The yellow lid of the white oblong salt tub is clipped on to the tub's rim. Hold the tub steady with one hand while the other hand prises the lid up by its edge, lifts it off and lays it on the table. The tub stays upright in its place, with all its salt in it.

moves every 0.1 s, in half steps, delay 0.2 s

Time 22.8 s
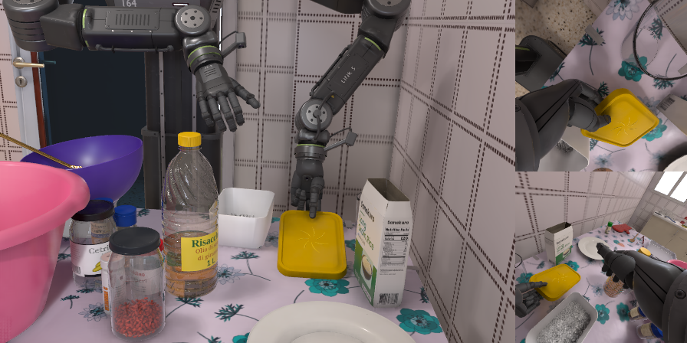C517 R495543464536593505514500401000t554580567i519568588m505570593r489566588l473558576e399501488 L531588467489550414494413451004t513470604i520452605m506456605r491465547l482465543e568489525

L496510497525500497500t500509500i500491500m499490500r500501504l501502504
L498512498525500497500t500503500i500497500m499496500l500500503e487498465
L498510498523500497500t500508500i500493500m499492500l500500502
L498508502521500496500t500505500i500496500m500495500r500500502l500500501
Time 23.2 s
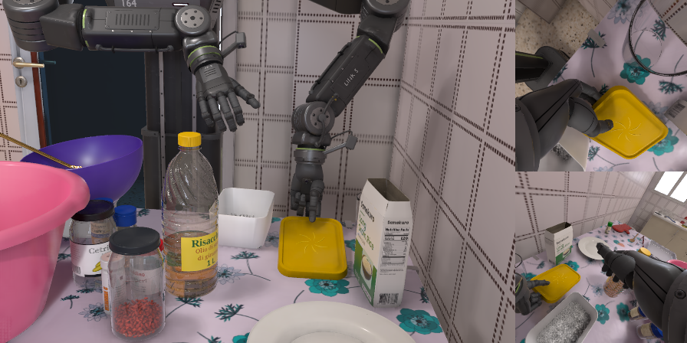C517 R495543464536593505514500401000t554580567i519568588m505570593r489566588l473558576e399501488 L531590467490561422492421439025t513480604i520442605m506443605r492467551l482466546e567489520

L499504506517500497500t500509500i500492500m500491500l500500501
L500500512515500499500t500504500i500496500m500496500r500500502
L501498516513500498500t500507500i500493500m500493500r500500502l500500501
L500496518511500498500t500504500i500496500m500496500l501500501
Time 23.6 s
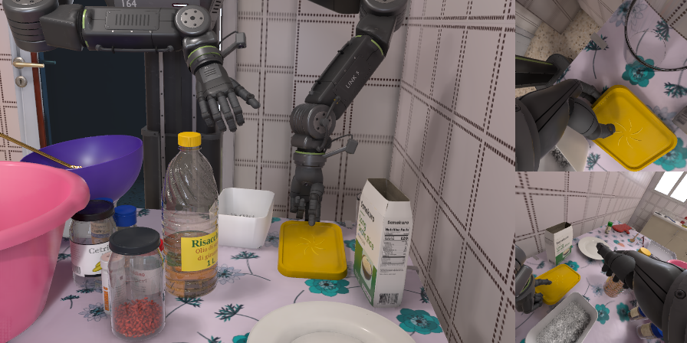C517 R495544464536593505514500401000t554580567i519568588m505570593r489566588l473558576e399502488 L531592467491570429491428431040t513487604i520435605m505435605r492467553l481466548e565489516

L500496518509500498500t500506500i500494500m500494500
L501496516509500498500t500503500i500497500l501500501
L501496516509500498500t500505500i500495500m500494500
L499496514508500500500m500496500
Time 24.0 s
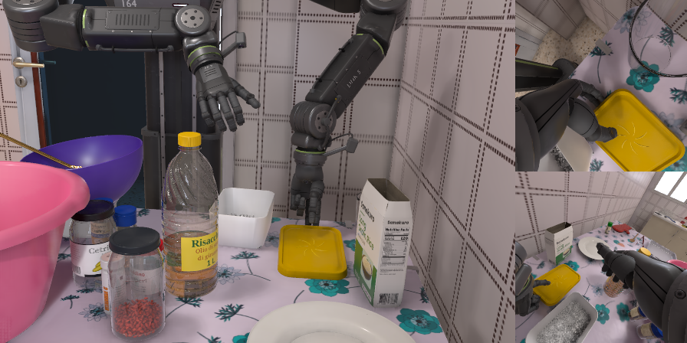C517 R495543465536593505514500401000t554580567i519568588m505570593r489566588l473558576e399502488 L532592470492574433490433427052t513493604i520428605m505429605r491467555l482466549e565488516

Ll500501501
hold
hold
hold
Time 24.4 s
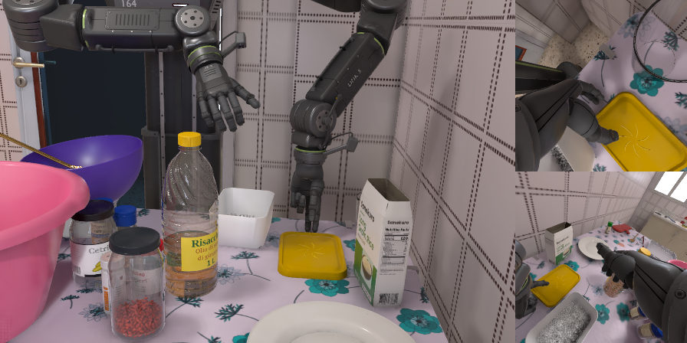C517 R495543464536593505514500401000t554580567i519568588m505570593r489566588l473558576e399502488 L532591472492577436490436424060t513497604i520425605m505425605r492467555l482467550e565488516

L498458508494500501500
L500416512485500501500
L501382516481500502500
L500368518479500502500
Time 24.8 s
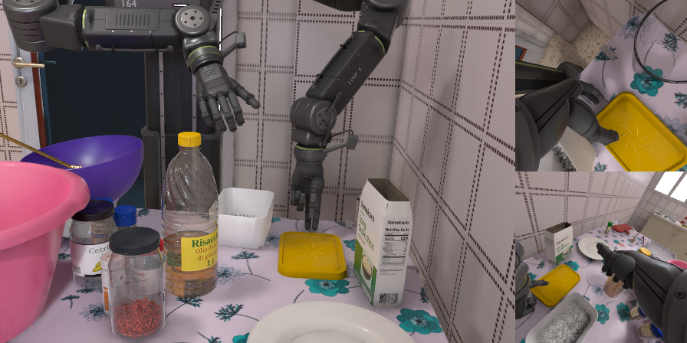C517 R495544464536593505514500401000t554580567i519568588m505570593r489566588l473558576e399502488 L532589472492576436490435425060t513497604i520425605m505424605r492467555l482467550e566487516

L500366518479500502500
L499372516479500502500
L500406510
L499446506
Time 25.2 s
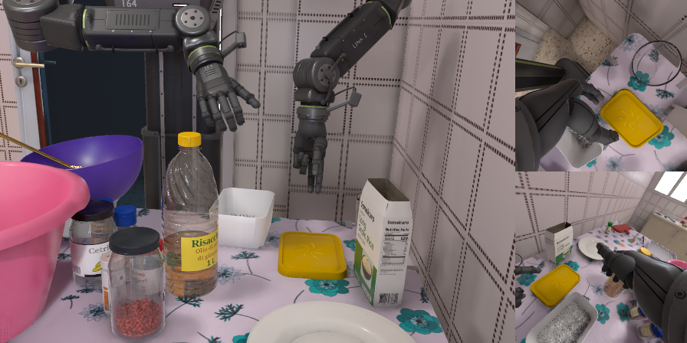C517 R495543465536593505514500401000t554580567i519568588m505570593r489566588l473558576e399502488 L532568475491568428491427432060t513497604i520425605m505424605r492467555l482467550e572476528

L498478502496500501500
L498492502
hold
hold
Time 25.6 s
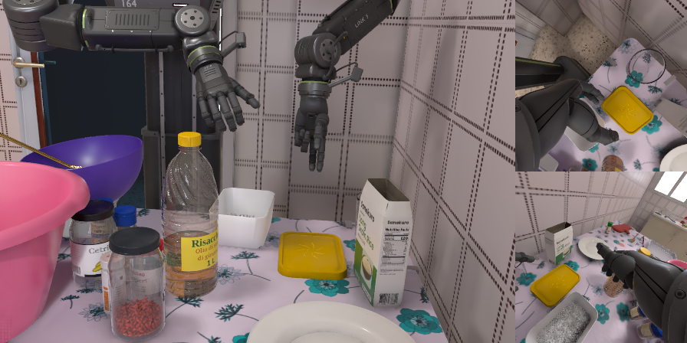C517 R495543464536593505514500401000t554580567i519568588m505570593r489566588l473558576e399502488 L532559475491565424492424436060t513497604i520425605m505424605r492467555l482467550e574470535

hold
hold
hold
hold
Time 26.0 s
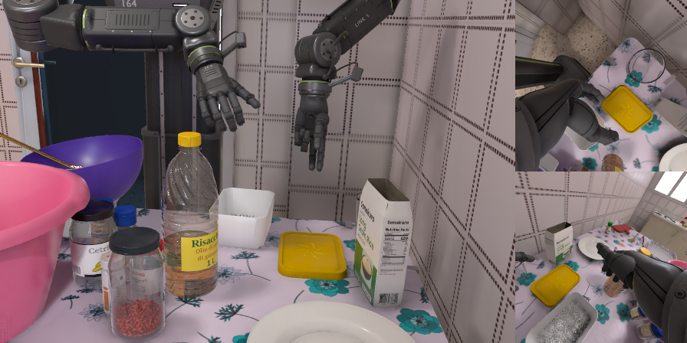C517 R495543465536593505514500401000t554580567i519568588m505570593r489566588l473558576e399502488 L532559475490564424492423436060t513497604i520425605m505424605r492467555l482467550e574470536

hold
hold
hold
hold
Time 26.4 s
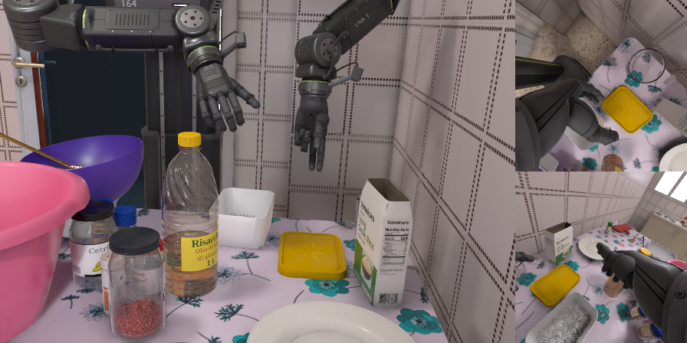C517 R495543464536593505514500401000t554580567i519568588m505570593r489566588l473558576e399502488 L532559475490564424492424436060t513497604i520425605m505424605r492467555l482467550e574470536

done
